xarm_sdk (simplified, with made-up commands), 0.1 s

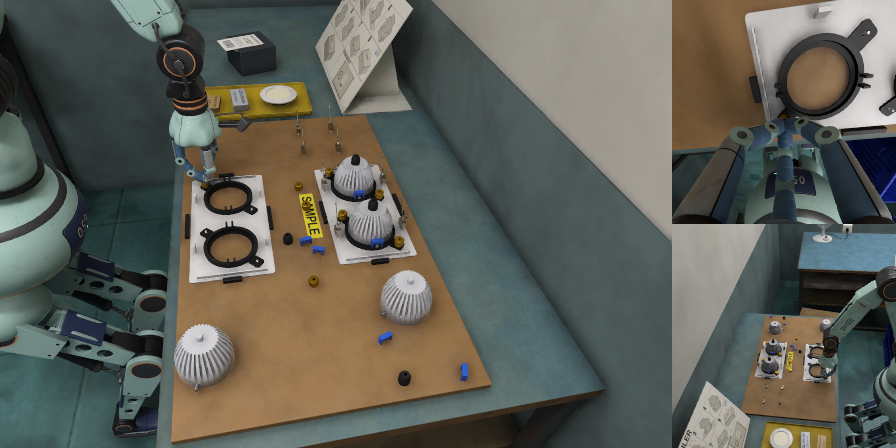R 305 -17 48, -1 0 -100, -60 -80 0, 0, tips 0 -7 147, 7 4 147, -5 4 147. Base. Camera 377 -807 637, 19 70 -69, 98 -22 4
arm.set_servo_cartesian([304.7, -17.1, 48.4, 179.9, 0.5, -37.2])
arm.set_gripper_position(0)
arm.move_thumb(0.0, -6.6, 147.2)
arm.move_index(7.0, 3.7, 146.8)
arm.move_middle(-5.0, 4.4, 147.0)
base.move(0.0, 0.0, 0.0)

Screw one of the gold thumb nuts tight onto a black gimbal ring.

arm.set_servo_cartesian([306.4, -18.7, 40.4, 179.7, 0.0, -67.2])
arm.move_thumb(0.0, 2.2, 143.2)
arm.move_index(-1.7, -1.3, 141.7)
arm.move_middle(4.0, -2.6, 141.8)
base.move(-0.2, -0.2, 0.0)
